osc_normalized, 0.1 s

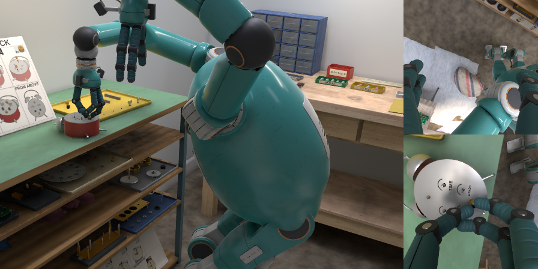R 490 -27 72, 1 0 -100, -97 26 -1, 0, tips 0 -4 142, 12 12 143, -12 -11 126. L 248 362 328, 0 0 -100, 0 -100 0, 126, tips 0 75 145, 12 -74 147, -12 -74 147. Base. Camera 14 1334 559, 8 -93 -36, -99 -11 6

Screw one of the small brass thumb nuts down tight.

[0.005, -0.009, 0.000, 0.002, 0.002, -0.325, 1.00, 0.000, 0.000, 0.000, 0.000, 0.000, 0.000, 0.000, 0.000, 0.000, 0.000, 0.000, 0.000, 0.000, 0.000, 0.000, -1.00, 0.000, 0.000, 0.000, 0.000, 0.000, 0.000, 0.000, 0.000, 0.000, 0.000, 0.000, 0.000]
